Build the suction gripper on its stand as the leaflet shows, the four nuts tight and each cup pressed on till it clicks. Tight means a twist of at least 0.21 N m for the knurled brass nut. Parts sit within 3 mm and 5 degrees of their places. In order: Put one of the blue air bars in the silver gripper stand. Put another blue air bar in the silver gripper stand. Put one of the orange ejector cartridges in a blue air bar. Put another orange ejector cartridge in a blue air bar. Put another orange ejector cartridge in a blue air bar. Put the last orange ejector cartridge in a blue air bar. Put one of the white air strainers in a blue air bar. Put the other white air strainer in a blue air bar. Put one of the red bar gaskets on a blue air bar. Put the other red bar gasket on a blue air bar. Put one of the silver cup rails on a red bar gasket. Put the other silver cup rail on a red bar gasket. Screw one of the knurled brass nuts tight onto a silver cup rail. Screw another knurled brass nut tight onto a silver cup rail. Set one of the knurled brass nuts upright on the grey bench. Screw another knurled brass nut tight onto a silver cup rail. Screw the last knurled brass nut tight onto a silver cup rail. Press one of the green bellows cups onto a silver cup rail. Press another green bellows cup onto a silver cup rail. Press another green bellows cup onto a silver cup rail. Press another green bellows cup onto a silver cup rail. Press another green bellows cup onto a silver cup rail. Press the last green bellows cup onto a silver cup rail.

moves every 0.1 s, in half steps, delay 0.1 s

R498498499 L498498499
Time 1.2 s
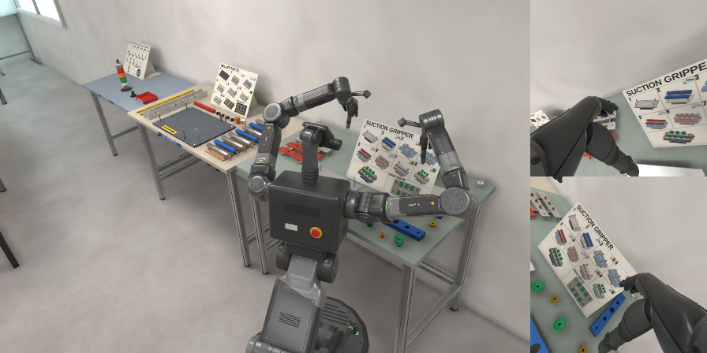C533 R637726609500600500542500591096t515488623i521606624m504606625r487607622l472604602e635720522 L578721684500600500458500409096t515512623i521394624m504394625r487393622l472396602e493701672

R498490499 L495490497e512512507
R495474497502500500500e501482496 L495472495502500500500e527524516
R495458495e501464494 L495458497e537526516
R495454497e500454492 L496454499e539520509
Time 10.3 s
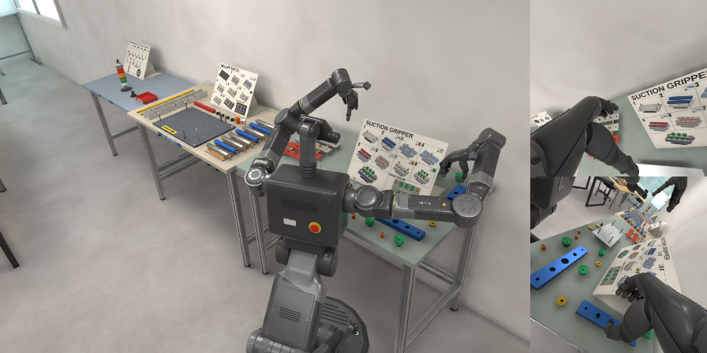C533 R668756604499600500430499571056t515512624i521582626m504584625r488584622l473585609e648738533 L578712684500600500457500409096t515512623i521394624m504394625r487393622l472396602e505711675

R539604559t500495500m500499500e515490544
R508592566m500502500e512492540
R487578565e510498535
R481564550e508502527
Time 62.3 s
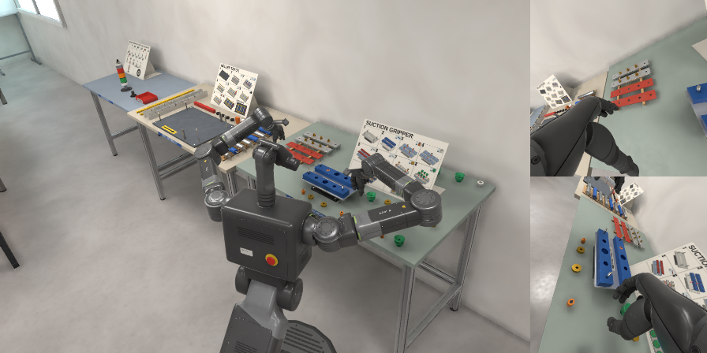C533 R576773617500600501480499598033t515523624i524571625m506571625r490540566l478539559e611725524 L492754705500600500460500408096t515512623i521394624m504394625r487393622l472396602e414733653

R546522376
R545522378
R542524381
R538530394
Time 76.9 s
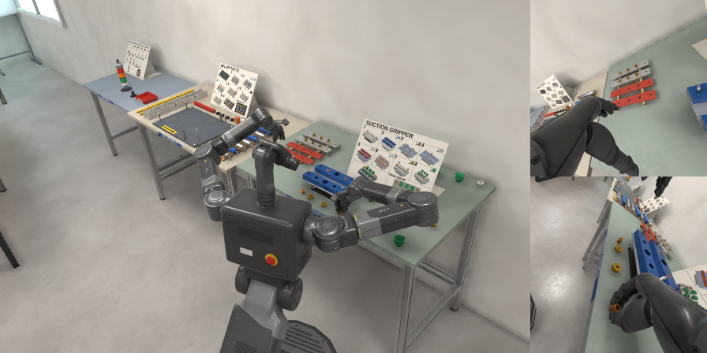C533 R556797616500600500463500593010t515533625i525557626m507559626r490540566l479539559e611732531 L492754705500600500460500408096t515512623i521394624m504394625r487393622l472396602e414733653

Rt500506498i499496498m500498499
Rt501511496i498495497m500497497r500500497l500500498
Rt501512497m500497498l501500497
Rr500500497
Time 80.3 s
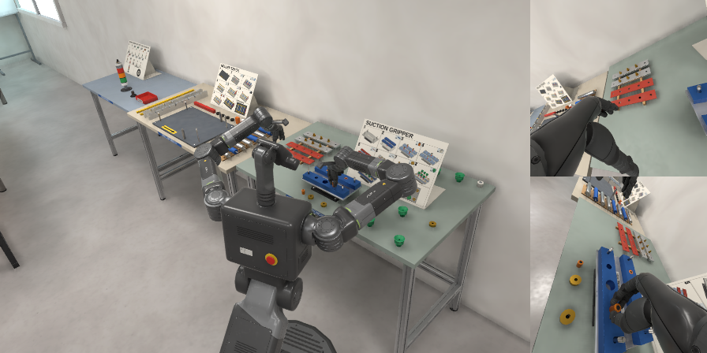C533 R552779648501600500480500598008t515534624i524556626m506558625r490542556l478542551e600720559 L492754705500600500460500408096t515512623i521394624m504394625r487393622l472396602e414733653

R500504498
R500504498e499496502
R500506498
hold
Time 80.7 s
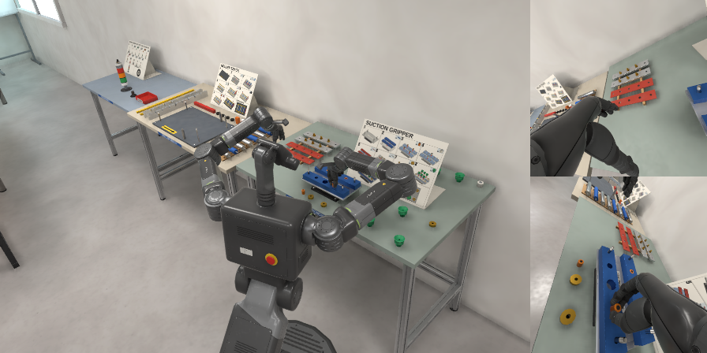C533 R552780648501600500480500598008t515534624i524556626m506558625r490542556l478542551e600720559 L492754705500600500460500408096t515512623i521394624m504394625r487393622l472396602e414733653

hold
R501498498
hold
hold
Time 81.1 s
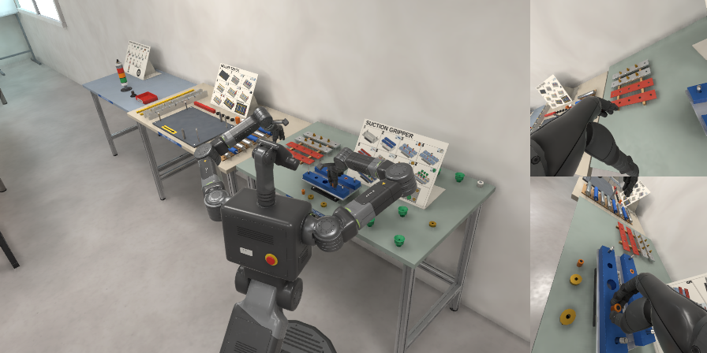C533 R552781648501600500480500598008t515534624i524556625m506558625r490542556l478542551e599720559 L492754705500600500460500408096t515512623i521394624m504394625r487393622l472396602e414733653

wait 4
Li501500500r500508501l500501501
Li502500500m501500500r500538496l502520507
Lm502500500r502563471l505552499
Li502500500r502555450l507563472
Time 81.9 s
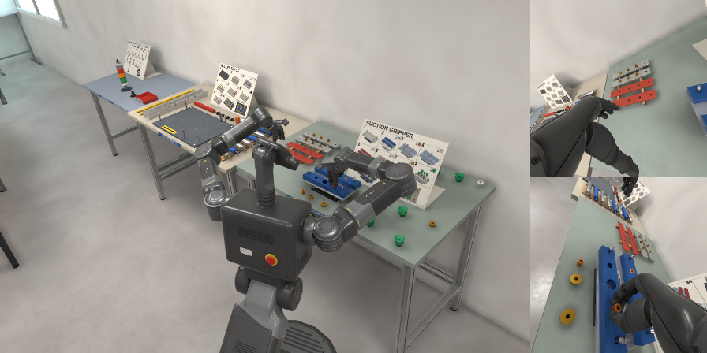C533 R552781648501600500480500598008t515534624i524556625m506558625r490542556l478542551e599720559 L492754705500600500460500408096t515512623i522395624m504394625r487405623l472400605e414733653

Lr502529451l505543453
Lr501506472l502516460
Ll500500483
Lr501499497l501500497
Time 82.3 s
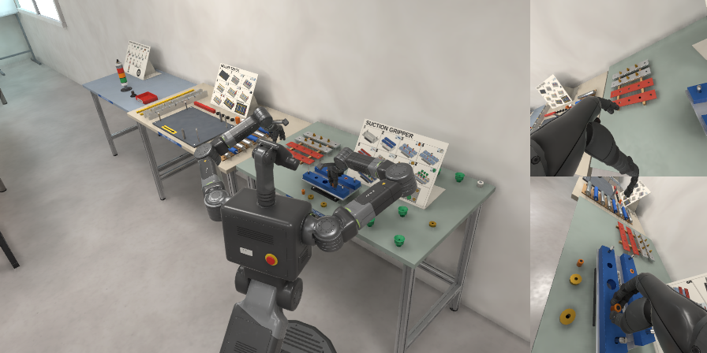C533 R552781648501600500480500598008t515534624i524556625m506558625r490542556l478542551e599720559 L492754705500600500460500408096t515512623i524395624m506394625r489460570l478462566e414733653

R499496496t500505499i499497499m500498499 L505496488t500495501i500509501m500506500r500499498l501499497
R499494496t500501500i500500501m500499500 L514494472500498500500t500489501i500514501m500511500
R500490498t500499500i500501500m500501500 L529508448500488500500t500489501i500514500m500512500
R500490498t500498500i500502500m500502500 L542536426500476500500t500487500i500511500m500512500
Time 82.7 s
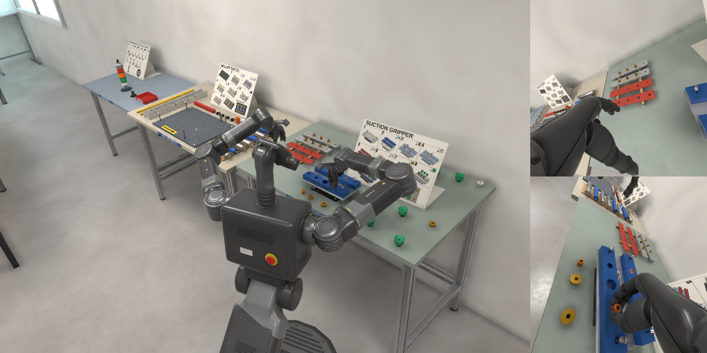C533 R552780648501600500480500598009t515534624i524557626m506559625r490542556l478542551e599720559 L493754703500600500461500408091t515507624i524403626m506399625r490460566l479461561e414733653

R501488498t500498500i500502499m500503500 L551562412500466500500t500488500i500512500m500512500
R501482498t500497500i500503500m500503500 L556574406500458500500t500487500i500513500m500512500
R505466495t500492500i500510500m500508500r500500503l501498502 L556576406500452500500t500487500i500512500m500512500e572518509
R510446491t500491500i500512500m500509500r500499504l500499503 L556576406500452500500t500488500i500510500m500512500e588518506
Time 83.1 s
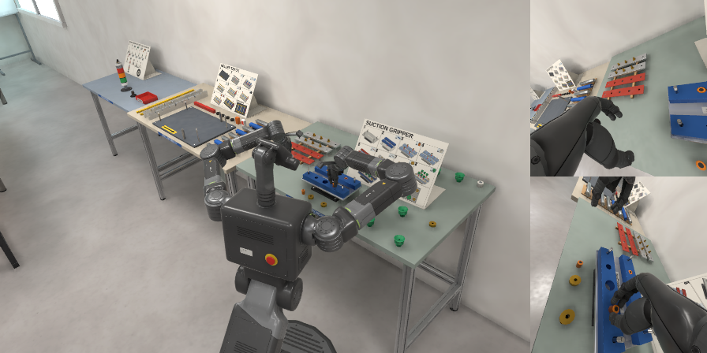C533 R552778648501600500480500598014t515531625i524559626m506561625r490542556l478542551e599719559 L503765687500600500482500402060t515492624i524419625m506414625r490460566l479461560e422736655

R536440479r500498508l501498506 L550572410500456500500t500490500i500505500m500511500e589504501
R575452460500498500500l500500504 L544564419498464500500t500498500i500504500m500505500e582486497
R605468442500496502500l500499502 L535554438498474500500t500498500m500504500e564472493
R620482434500496502500m500501500r500500502l500500502 L527544457500486500500t500501500i500501500m500501500e546478493
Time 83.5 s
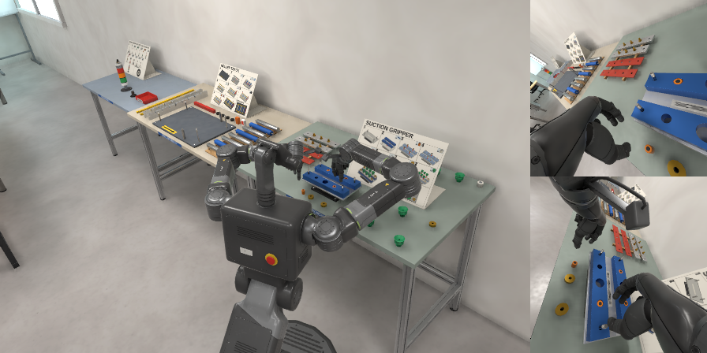C533 R560768644501600500480500598033t514523624i524571626m506570625r490540563l478540556e602717551 L513781669500600500513500401037t515480624i524428625m506427625r490460566l479461560e438737655

R622490434500494500500r500500502 L514534474500494500500t501489498i499505499m500506498r500500499l500500498e528486495
R622496434498494500500 L504526489t500498500i499500500m501501500r500501500l500500499e514490497
R620492436498494500500l501500501 L498512499t500493499i500503499m500503499r500500499e504494499
R622494436 L496506501t499503501i501498501m500498501r500500501l500500501e500498500
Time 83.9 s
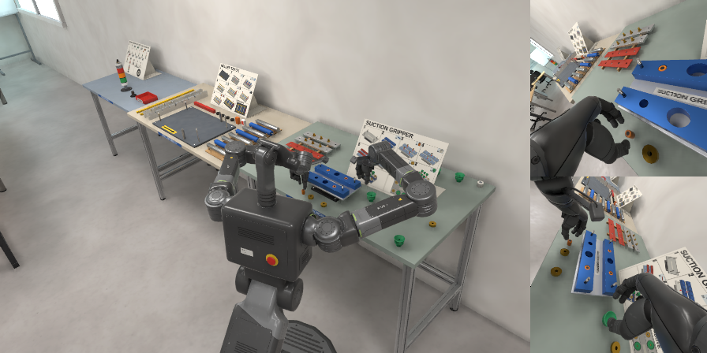C533 R585766631500600501476499597034t514522624i524571626m506571625r490540566l478540558e609723532 L517789663500600500520500402028t516475624i523432625m506431624r490460566l479461559e445733654

R618496435498496500500
R615490438500494500500l500499501 L498498500
R602494445 Lt500501500i500499500
R586494455e497508480
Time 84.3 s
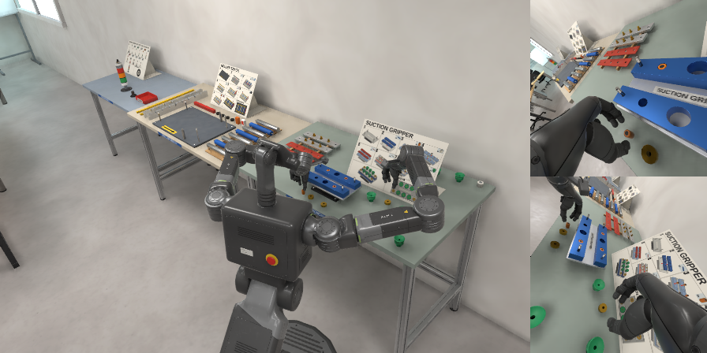C533 R611765618499600500473499596034t514522625i524571626m506571625r490540566l479539559e611728519 L517790663500600500520500402033t515477624i524430626m506430625r490460566l478461560e445733654

R558494468500498498500e500498490
R525496484
R503498495
hold
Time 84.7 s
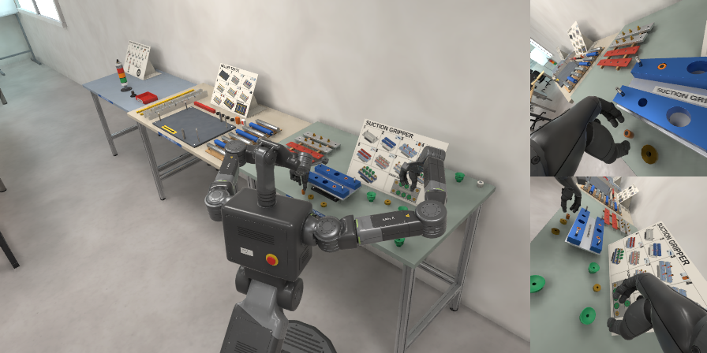C533 R624764611500600501471499596034t514522625i524571626m506571625r490540566l478539559e611729515 L517790663500600500519500402033t515477624i524429626m506430625r490460567l478461560e445733654

hold
hold
L498498499
R496496501 L496498501
L494498501
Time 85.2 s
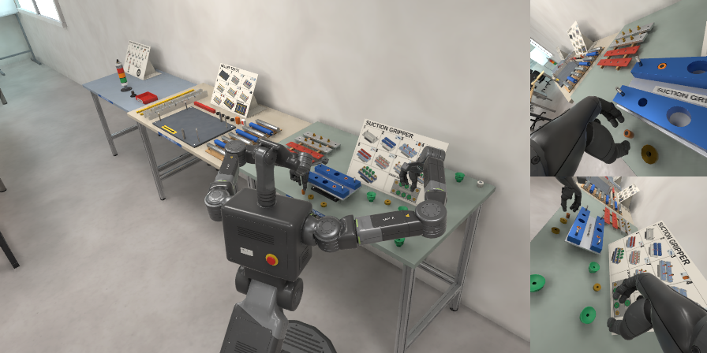C533 R624765611500600500471500596034t514522625i524571626m506571625r490540566l478539559e611729515 L517790663500600500519500402033t515477624i524429626m506430625r490460567l478461560e445733654

R496496501
hold
hold
L498512500t500497500i500504500m500503500
L498526500500498500500t500495500i500506500m500505500
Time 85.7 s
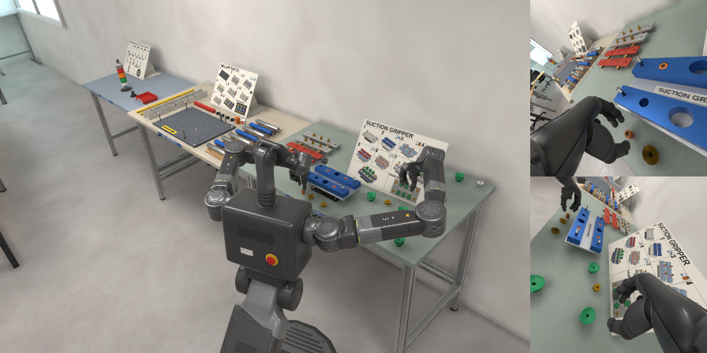C533 R624764611500600500471500596034t514522625i524571626m506571625r490540566l478539559e611729516 L517790663500600500520500402033t515477624i524429626m506430625r490460567l478461560e445733654

L498532500i500506500
L498524500t500496500i500506500m500505500
L498516499t500496500i500506500m500505500
L498508499t500496500i500506500m500505500
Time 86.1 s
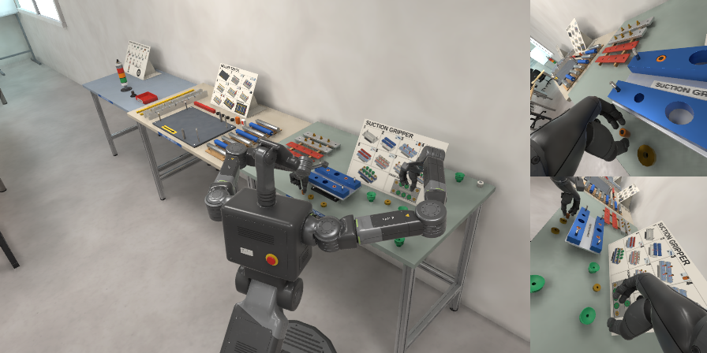C533 R624764611500600500471500596034t514522625i524571626m506571625r490540566l478539559e611729516 L517796663500600500520500402022t515472624i524436626m506435625r490460567l478461560e445736654

Lt500496500i500506500m500505500
Lt500496500i500506500m500505500
Lt500496500i500506500m500505500
Lt500501500i500502499m500505500
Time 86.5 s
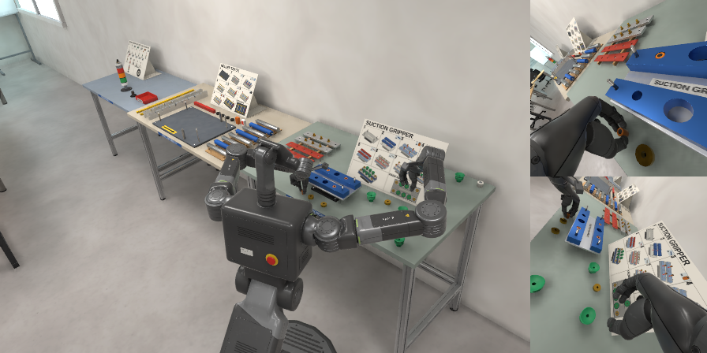C533 R624764611500600500471500596034t514522625i524571626m506571625r490540566l478539559e611729516 L517797663500600500520500402012t515468624i524442626m506441625r490460567l478461560e445737654

Lt500498500i499503499m500501500
Lt501493498i499504498m500502498r500500498l501500499
Lt501489497i499505499r500500497l501500497
Lt501492498i499504499
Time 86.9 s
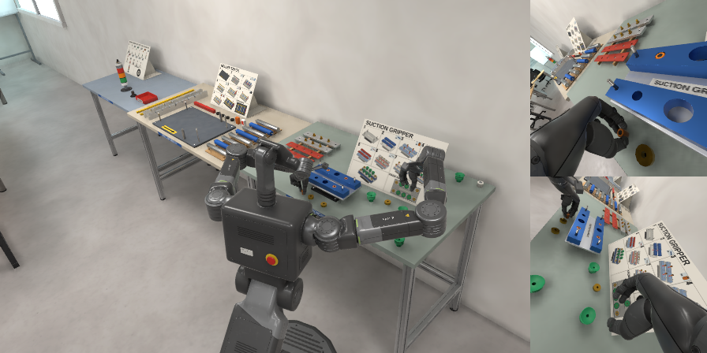C533 R624764611500600500471500596034t514522625i524571626m506571625r490540566l478539559e611729516 L517797663500600500520500402010t515469625i524444626m506443626r490460566l479461560e445737654

L496494499t501492498i499505499m500503499r500500497
L496474499r500500497l500500498
L498448500l500500498
L507422502500506498500r500500497l500500498
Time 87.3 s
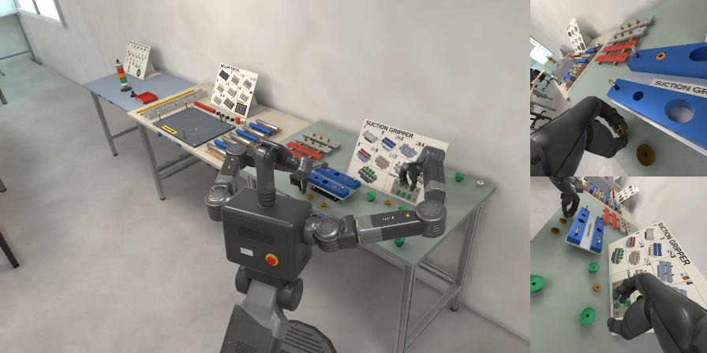C533 R624764611500600500471500596034t514522625i524571626m506571625r490540566l478539559e611729516 L517795663500600500520500402009t515467624i525444626m506443625r490460563l479461557e445736654

L516412506500512500500l501499498e503454495
L532414513500516500500t501492498r500499498l501499498e514450490
L550424519500518500500i498506498r500499498l500499498
L563444522500516500500
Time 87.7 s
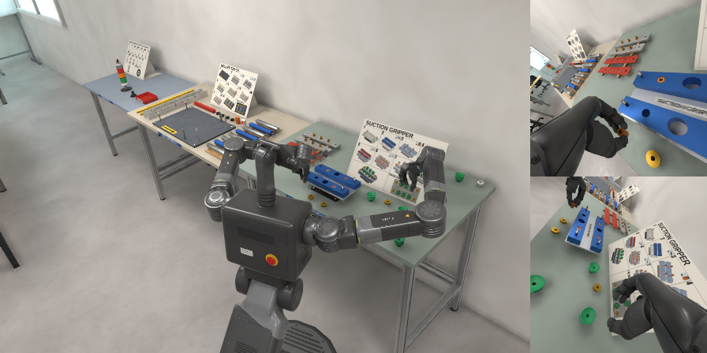C533 R624764611500600500471500596034t514522625i524571626m506571625r490540566l478539559e611730516 L521779665500600500513500401009t515467624i525445626m506443625r490460560l479460554e446728653

L563472522500514500500t501491498r500499498l500499499
L545500516501510498500t501490497m500504498l500499499
L521522509501506498500l500499499
L502528501r499499499
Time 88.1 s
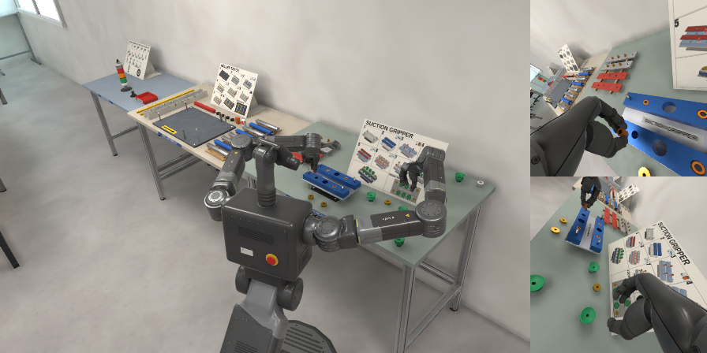C533 R624765611500600500471500596034t514522625i524571626m506571625r490540566l478539559e611729516 L533772669500600500503500400008t515467624i524445626m506443625r490459558l478459552e454725651

L498518500l500500499
L498510499
L498506499t502491498r500499499
hold
